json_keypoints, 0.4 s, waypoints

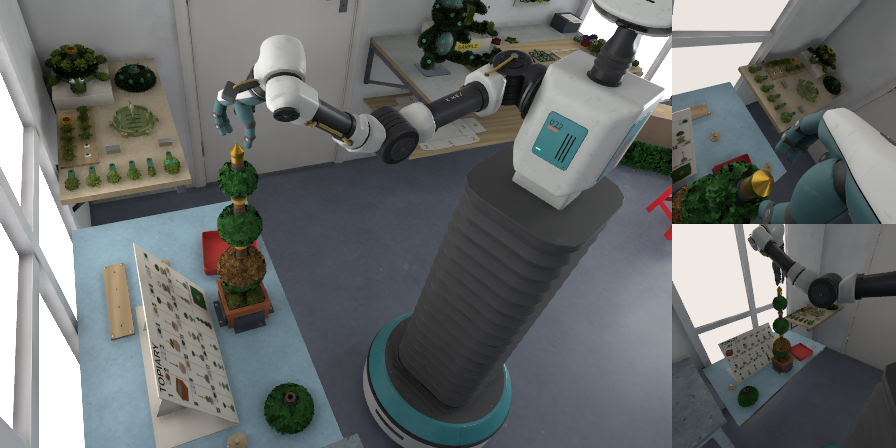R 589 -441 613, 1 0 -100, 14 -99 0, 48, tips 15 15 125, 23 79 125, 6 78 125, -10 40 66, -21 39 60. Base. Camera 1036 241 1197, -53 -46 -71, -73 68 11
{"arm": {"points": [587.7, -441.2, 732.5, 583.8, -407.4, 612.6, 593.2, -474.6, 612.5], "thumb": [15.0, 15.4, 124.8], "index": [23.3, 78.5, 125.3], "middle": [6.5, 78.0, 125.2], "ring": [-9.7, 40.2, 66.3], "little": [-21.0, 38.8, 59.7]}, "base": [0.0, 0.0, 0.000]}

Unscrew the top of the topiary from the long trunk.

{"arm": {"points": [589.2, -440.6, 714.7, 585.8, -418.8, 594.7, 591.8, -461.7, 594.6], "thumb": [15.0, 28.4, 124.8], "index": [23.3, 66.6, 125.3], "middle": [6.5, 66.0, 125.2], "ring": [-9.8, 40.0, 66.9], "little": [-20.7, 38.8, 59.8]}, "base": [0.1, -0.1, 0.000]}
